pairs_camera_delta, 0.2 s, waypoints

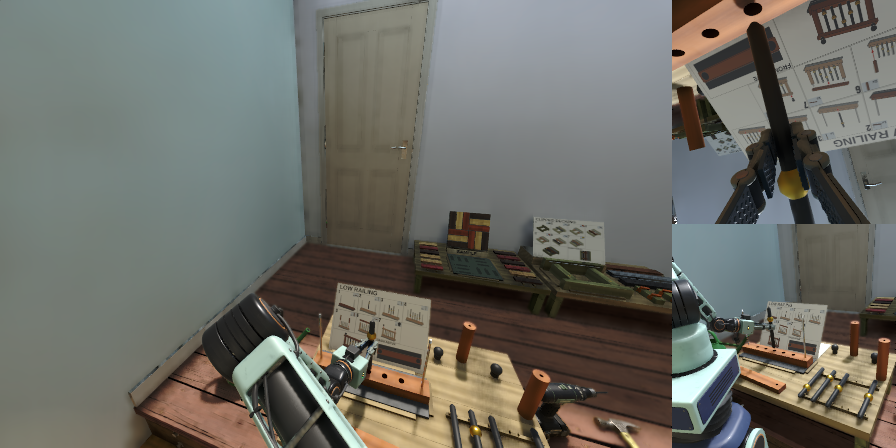R 120 426 791, 54 4 84, -82 -20 54, 17. Base. Camera 1066, 0 -94 -34

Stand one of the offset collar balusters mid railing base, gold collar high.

position x=-1 y=+6 z=+5 grip=-17
